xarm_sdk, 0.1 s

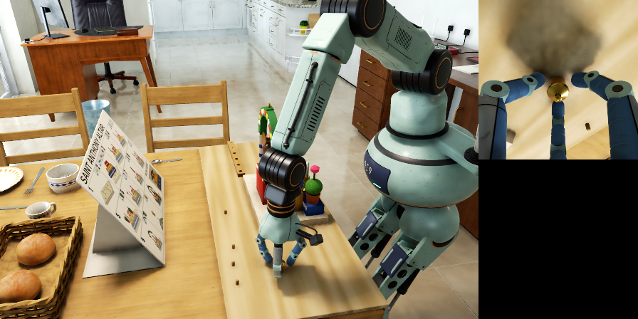R 439 276 33, 0 0 -100, 99 16 0, 39, tips 0 -28 147, 24 14 146, -24 14 146. Base. Camera 636 922 663, -15 -87 -47, -98 18 -2
arm.set_servo_cartesian([438.7, 276.2, 32.6, 180.0, -0.2, 99.2])
arm.set_gripper_position(235)
arm.move_thumb(0.0, -27.5, 146.7)
arm.move_index(23.7, 13.7, 146.3)
arm.move_middle(-24.3, 13.8, 146.1)
base.move(0.0, 0.0, 0.0)

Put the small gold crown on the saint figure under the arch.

arm.set_servo_cartesian([438.6, 276.2, 32.8, 180.0, -0.2, 99.1])
arm.set_gripper_position(186)
arm.move_thumb(0.0, -22.5, 146.7)
arm.move_index(20.2, 12.0, 146.3)
arm.move_middle(-21.7, 12.1, 146.0)
